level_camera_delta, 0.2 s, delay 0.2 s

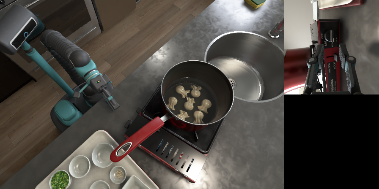R -134 659 246, 58 35 -73, -31 93 20, 31. Camera 1644, -3 91 41, 100 3 0

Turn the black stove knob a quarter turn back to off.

R533525461491500485500
